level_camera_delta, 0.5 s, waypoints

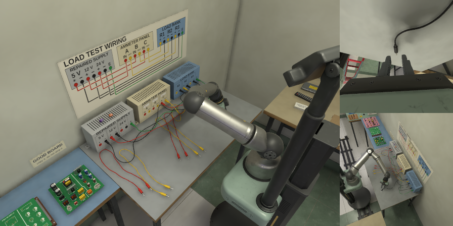R 341 1012 1091, 50 87 -5, 10 0 100, 26. Base. Camera 1868, -1 67 74, 100 1 0

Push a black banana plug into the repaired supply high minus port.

R512541499500500500500 B500500500
